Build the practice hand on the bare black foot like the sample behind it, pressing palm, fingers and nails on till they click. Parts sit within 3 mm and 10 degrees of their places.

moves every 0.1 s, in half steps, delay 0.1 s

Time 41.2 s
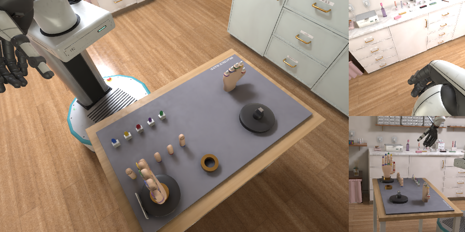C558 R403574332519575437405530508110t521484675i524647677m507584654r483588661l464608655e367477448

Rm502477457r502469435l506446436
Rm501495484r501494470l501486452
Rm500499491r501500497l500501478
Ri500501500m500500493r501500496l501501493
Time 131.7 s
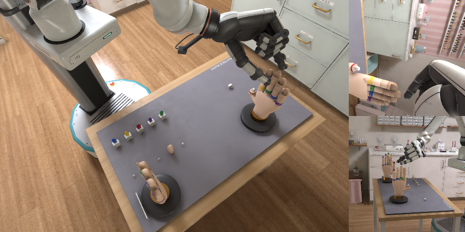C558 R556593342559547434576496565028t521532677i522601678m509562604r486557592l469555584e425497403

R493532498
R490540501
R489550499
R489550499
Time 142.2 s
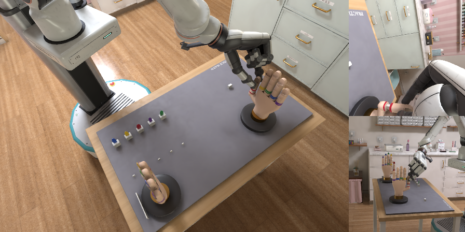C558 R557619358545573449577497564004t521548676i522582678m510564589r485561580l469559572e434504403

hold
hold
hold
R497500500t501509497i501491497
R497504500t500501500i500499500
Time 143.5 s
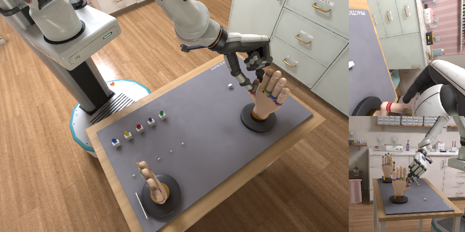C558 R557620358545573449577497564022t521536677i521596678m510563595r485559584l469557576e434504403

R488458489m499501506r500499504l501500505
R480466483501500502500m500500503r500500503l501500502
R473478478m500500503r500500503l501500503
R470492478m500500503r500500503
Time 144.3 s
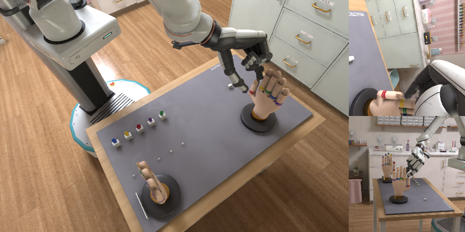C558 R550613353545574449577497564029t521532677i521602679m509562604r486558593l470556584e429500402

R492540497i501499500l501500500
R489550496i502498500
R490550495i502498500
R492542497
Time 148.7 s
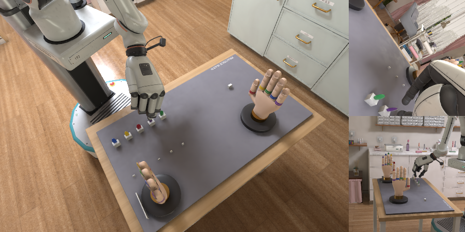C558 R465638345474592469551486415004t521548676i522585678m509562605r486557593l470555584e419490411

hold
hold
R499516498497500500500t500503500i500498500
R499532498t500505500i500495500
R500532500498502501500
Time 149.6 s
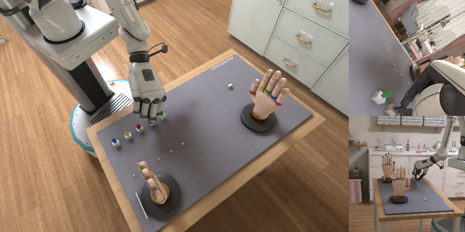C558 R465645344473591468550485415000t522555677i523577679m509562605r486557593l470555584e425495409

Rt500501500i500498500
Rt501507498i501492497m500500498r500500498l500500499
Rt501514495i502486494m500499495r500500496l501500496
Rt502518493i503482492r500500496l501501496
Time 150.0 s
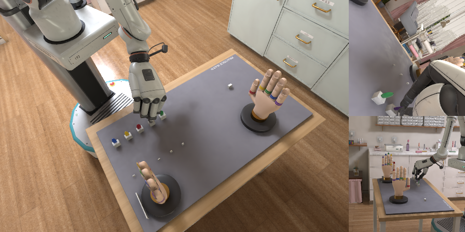C558 R465645344473591468550485415000t522556676i523575678m509562603r486557592l470555583e425495409

Ri503483493m500500495r500500496l501501496
Rt502518494i503482493m500500495r500500496l501501496
R498486501r500500496
R500470500500498500500m500500496r500501496l500501497
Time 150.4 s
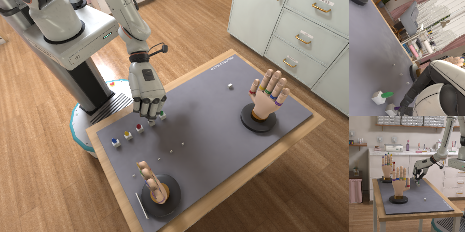C558 R465644344473591468550485415000t522557676i523575678m509561597r486557586l470557578e424494409

R511456498500494500500m500500496r500501496l500501497
R527448495500488500500
R553450494503478500500m500501496r499501497l500501497
R572458491503470500500
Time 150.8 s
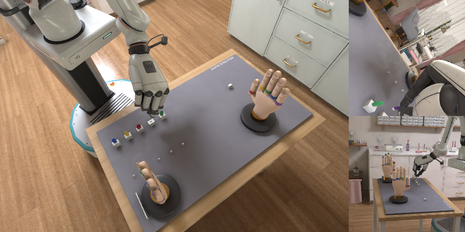C558 R472634344476591466559486420000t521557676i523575678m509562593r486558582l470558574e417489412

R580462488503466500500m500501497r499502498l500501498
R583462489503462500500m500502498r500502498l500501499
R583462489503462500500
R581464490502464499500r500502499
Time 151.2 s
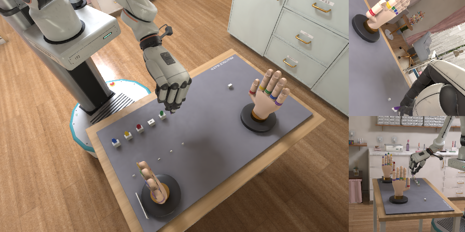C558 R491626341484591462578488439000t521557676i523575678m509564589r486560580l469559573e415488412

R583462491502462499500
R583462491502462499500
R583460489502462499500
R583460489502462499500
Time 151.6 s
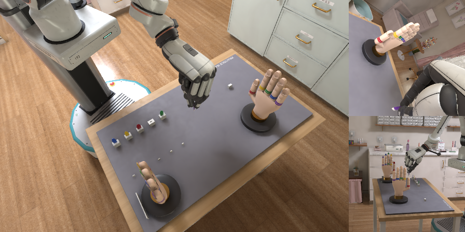C558 R508619339493591460591489460000t522557676i523575678m509564589r486561580l469559572e416489411

R583458491502464499500
R581456493502464499500
R583454491502462499500
R581452493502462499500
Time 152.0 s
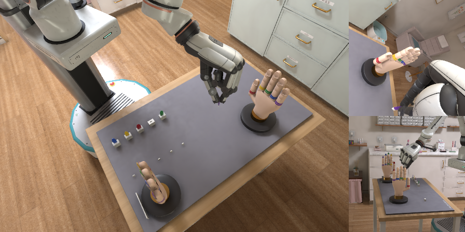C558 R528610337505591460599490491000t522557676i523575678m509564589r486561580l469559572e420493406

R584450493502462499500
R583452494500462497500
R580456494500462497500
R578456495500462497500
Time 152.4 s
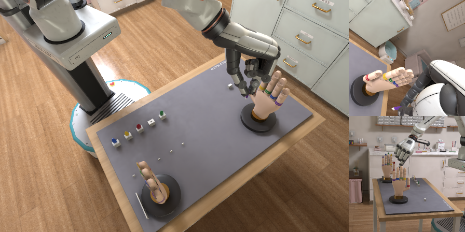C558 R546600336516591462598491520000t522557676i523575678m509564589r486561580l469559572e426499400

R577458497499462496500
R574460496499464496500
R562472499499468496500
R549486502498474494500
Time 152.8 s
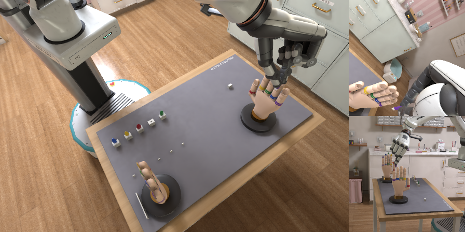C558 R561592336525590465590491543000t521557676i523575678m509564589r486561580l469559572e433507395

R530504503499482496500
R511512501500492497500
R502510499
hold
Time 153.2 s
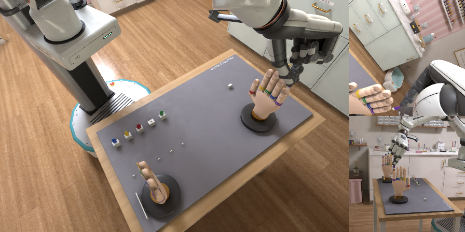C558 R567593336530589467585491553000t522557676i523575678m509564589r486561580l469559572e438515392

hold
hold
R496504501498496501500
R494508502497494503500
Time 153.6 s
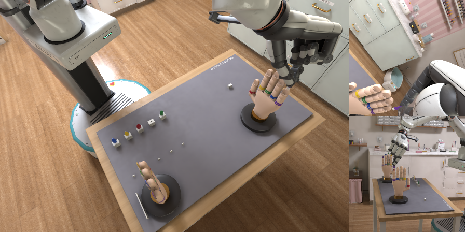C558 R567593336531589467584491553000t522557676i523575678m509564589r486561580l469559572e438515392

R496514501
R498514501
R500516503
R501514504
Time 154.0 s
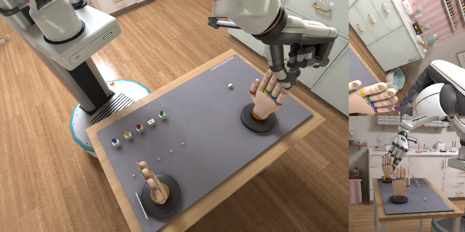C558 R568597336530589467583492555000t522557676i523575678m509564589r486561580l469559572e439517391

R500512503
R498508501
R497506500
R497506500
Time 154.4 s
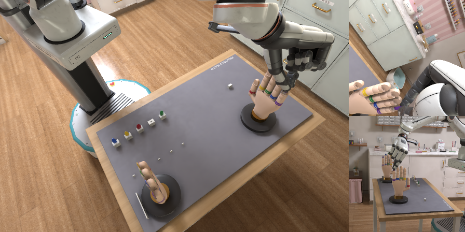C558 R568600337530589467583492555000t521557676i523575678m509564589r486561580l469559572e440517391

R497504500
hold
hold
R498498501t501513495i502486495
R498500501t501504499i501495499
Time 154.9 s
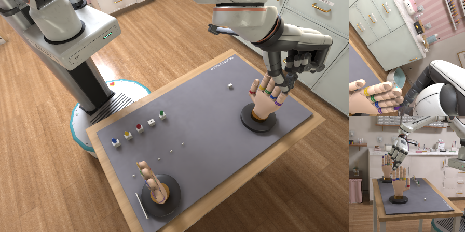C558 R568601337530589467583492555000t521557676i523575678m509564589r486561580l469559572e440518391

R497502500t500499500i500501500
Rt500499500i500501500
Rt500499500i500502500
Rt501498500i500502500
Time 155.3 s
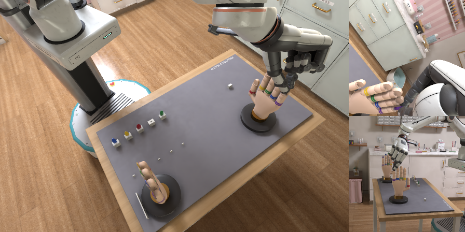C558 R568601337531589467583492555000t521555676i523577678m509564589r486561580l469559572e440518391

R497494500t500494500i499506500m500499502r500499502l500499502
R497488500t500492500i498509499m500501505r500500505l500500504
R497482500t500495500i499507500m500499507r500498505l500499505
R493478498m500498511r500495506l501497508
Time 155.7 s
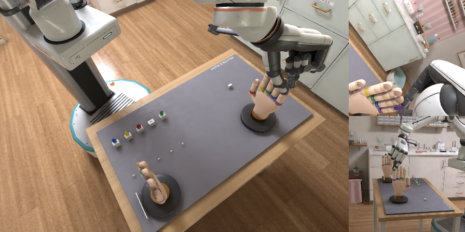C558 R568600337530589467583492555004t521549677i522583678m509564593r486560583l469559575e440517391

R486478493r500497506
R480480489m500500503r500498505l501499503
R481494490m499500503l501500502
R485506492r500500503l501500502
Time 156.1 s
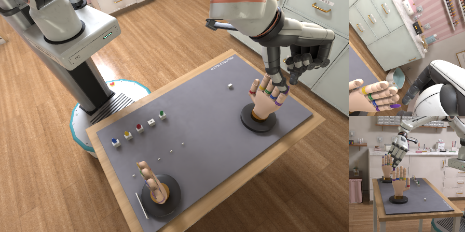C558 R565596335531589467583492555005t521548677i522586678m509562602r486556590l469556582e437515391

R490522495498500501500
R493532498m500500502r500501502l500499502
R491544502r500501502
R490554501i500499500
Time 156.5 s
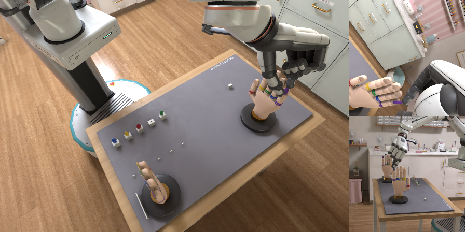C558 R564599334531589466583491555005t521548677i522587678m509562605r486557593l470555584e438515391

R490544498i501495499
R489524496i501493499
R495492497i501491498
R499460496i502490498
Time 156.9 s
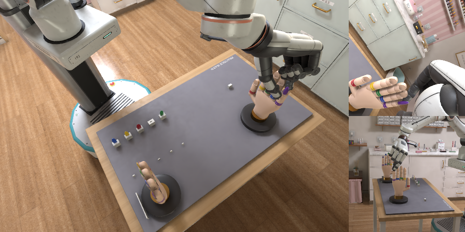C558 R564602335532589467583491555007t522548677i521591679m509562606r486557594l469555585e438516390

R500458497i502490498
R497474500i501491498
Ri500499500
Ri499504501
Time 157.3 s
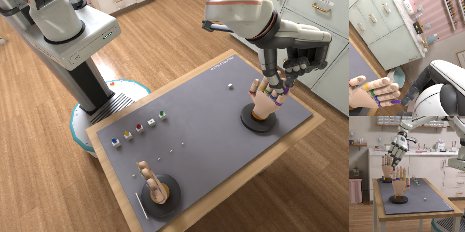C558 R564596334530589466583493555002t522548677i523580677m509562606r486557594l469555585e437515391

Ri499505501
hold
hold
R498496501
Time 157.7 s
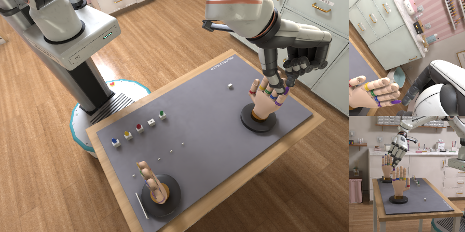C558 R564596334530589466583493555004t522548677i522584678m509562606r486557594l469555585e437515391

hold
hold
hold
R483500499503506500500
R466502498504514502500
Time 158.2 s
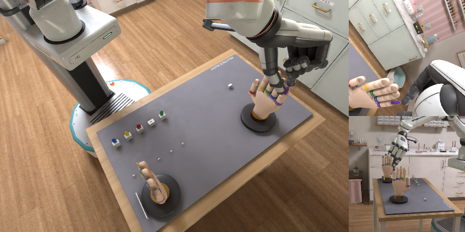C558 R564596334530589466583493555004t522548677i522584678m509562606r486557594l469555585e437515391

R445502498506522500500
R426504498507530502500
R414504496507534502500
R410506497504538502500
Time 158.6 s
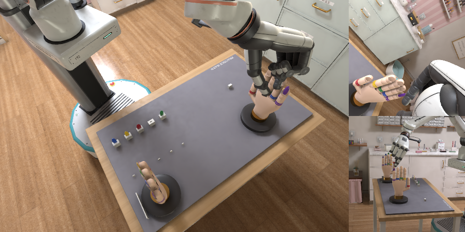C558 R551598333523591466592491537004t522548677i522584678m509562606r486557594l469555585e427502396

R408508495503538503500
R407508497501536502500
R405508495500538500500
R404510496498538501500
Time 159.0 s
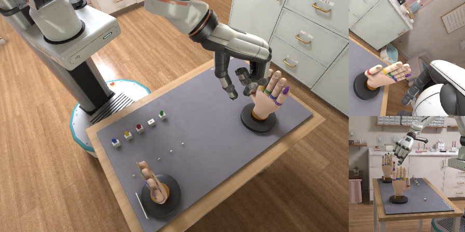C558 R530600332513592463599489509004t522548677i522584678m509562606r486557594l469555585e416491403

R404510496497536503500
R401512496496536501500
R398518496493538501500
R397526494493538501500
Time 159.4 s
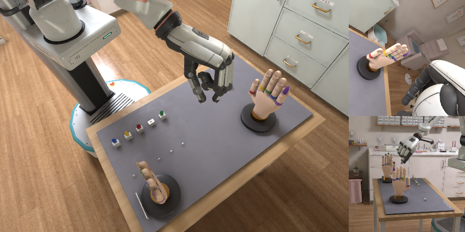C558 R509601331503591460598489481004t522548677i522584678m509562606r486557594l469555585e406485410

R397538494491536502500
R398548493491536505500
R400552495491536505500
R401552493490536506500
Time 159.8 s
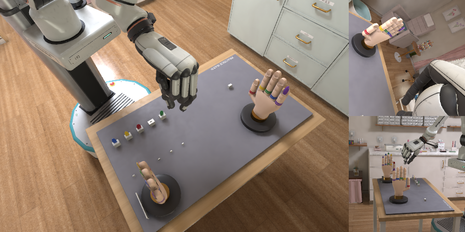C558 R490608329493590456590487459004t522548677i522584678m509562606r486557594l469555585e402483413

R401550493488534508500
R404550494488534508500
R404550494487534509500
R405550495486534512500
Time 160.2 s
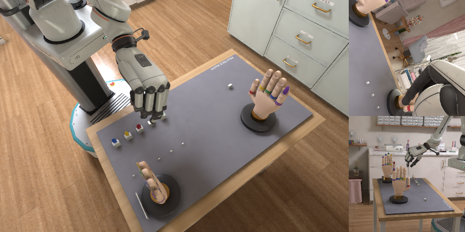C558 R465620327476585454575485435004t522548677i522584678m509562606r486557594l469555585e405484411

R405550495485532513500
R407550494485530513500
R414554493485528513500
R428552494486524512500
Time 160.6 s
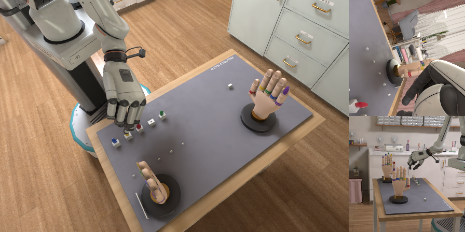C558 R443631326459578453559483421004t522548677i522584678m509562606r486557594l469555585e415490404

R453542498491516508500
R477530498494508505500
R493516498497502503500
hold
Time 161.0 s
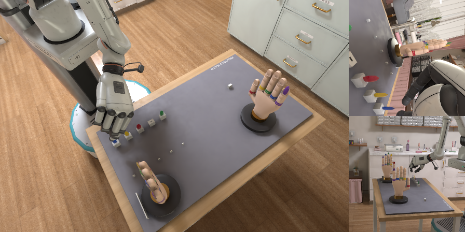C558 R434638325451574453551481416004t522548677i522584678m509562606r486557594l469555585e421496400

hold
hold
hold
R500500500
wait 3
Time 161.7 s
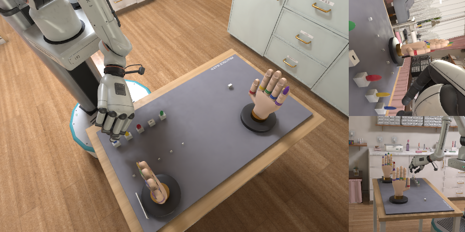C558 R434639325451573453551481416004t522548677i522584678m509562606r486557594l469555585e422496399

R497518500t500505500i501495500
R494532500
R494530500t500505500
R498520501t500504500i500495500
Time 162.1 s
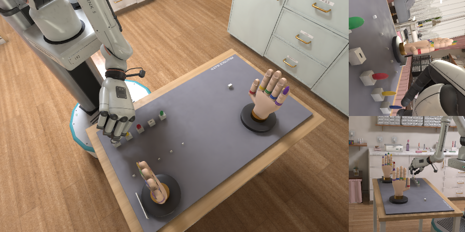C558 R434644325451573453551481416000t522553677i523580678m509562606r486557594l469555585e425500396

R500508500500500500500t500504500
Rt499504500i500495500
Rt499504500i500500499
Rt500503498i501495498m500500499r500500499l501500499
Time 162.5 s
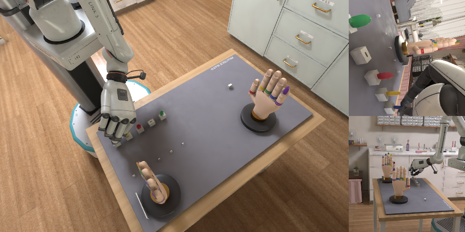C558 R434646325450573453552481416000t521556677i523577679m509562606r486557594l469555585e426501396

R498500501t501510496i502488496m500500496r500500496l501501497
Rt502515494i503481493m500499495l501501496
Rt502517494i503482493m500500495r500500496l501501496
Rm500500495r500500496l501501496
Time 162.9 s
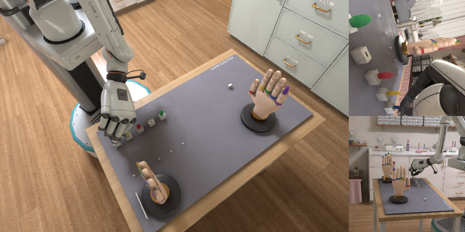C558 R434646325450573453552481416000t522557676i523574678m509561601r486557590l470556581e426501395

R498496501m500500496r500500496
R498486501m500500496r499501496l500501497
R501474502m500500496r499501496l500501497
R513456502501496502500m500500496r500501496l500501497
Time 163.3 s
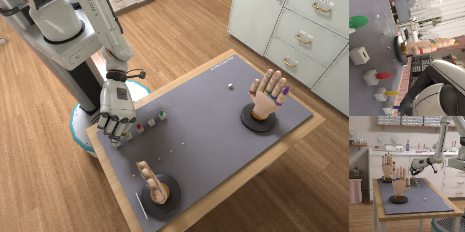C558 R434644325450573453551481416000t522557676i523574678m509562596r486558585l470557577e426501396

R528444505503490500500m500500496r500501496l500501497
R553446509507484499500m500501496r500501497l500501497
R576454511510476499500
R591456510510472499500t502518494m500502498r499502498l500501498
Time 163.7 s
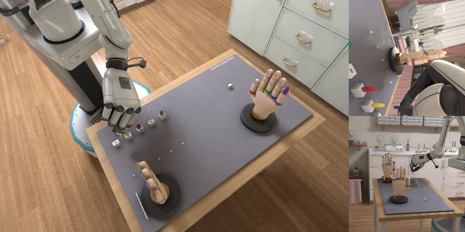C558 R446632327456575450562485423000t522557676i523574678m509563590r486559581l469559573e417491405

R594458513510470499500
R596458512510470499500
R594460513510470499500
R596458512509468498500
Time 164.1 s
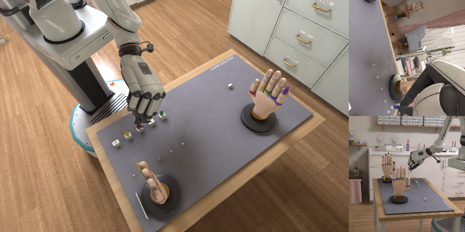C558 R468623329467578447578490438000t522557676i523575678m509564590r485560580l469560572e412487411

R596458512509468498500
R596458512507466499500
R596458512506466498500
R593460512504466499500
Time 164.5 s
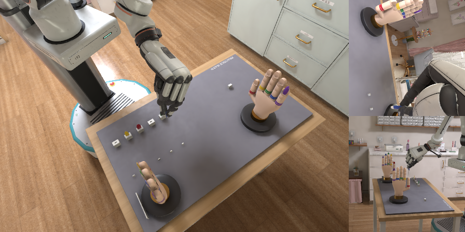C558 R490614332480581444591493458000t522558676i523575678m509564590r485560580l469560572e410486413

R594460513504466499500
R594460513503466497500
R596458512502466499500
R596458512502464499500
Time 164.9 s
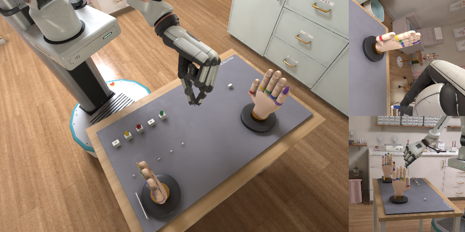C558 R511606335494581442598495483000t522558676i523575678m509564590r485560580l469560572e413487413

R596456512500464497500
R591458510497464497500
R594456511497464497500
R597456511496464495500
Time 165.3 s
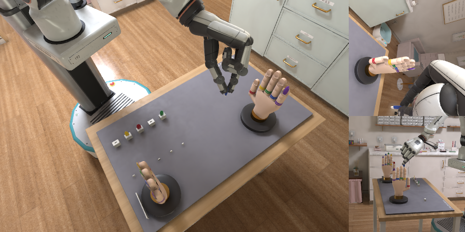C558 R533598338510580441599495510000t522558676i523575678m509564590r485560580l469560572e417490410

R600450511495464494500
R597452511493464492500
R593456509493464492500t503517494m500500499r500501499
R580470507493468492500
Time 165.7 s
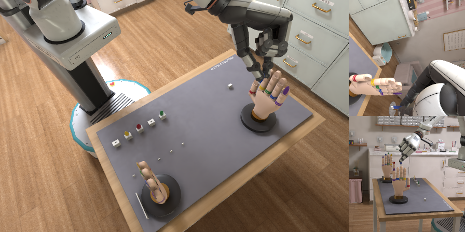C558 R554589341528576442593493536000t522558676i523575678m509564590r485560579l469560572e425495407

R566484506493474492500
R540500503495482494500
R518510500
hold
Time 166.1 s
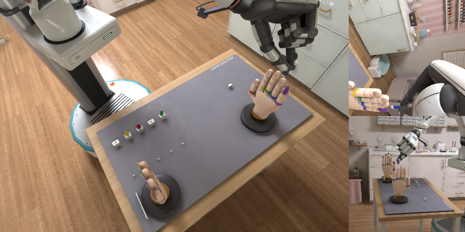C558 R564588342538573443587493548000t522557676i523575678m509564589r486561579l469560572e429499405

R499504498
hold
hold
hold
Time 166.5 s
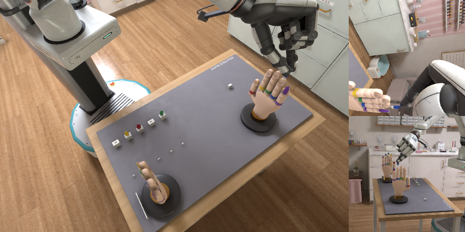C558 R565589342538573443587492548000t522557676i523575678m509564589r486561579l469560572e430500404

hold
R497496500
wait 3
R494500500
R492504499500500497500
R493510501
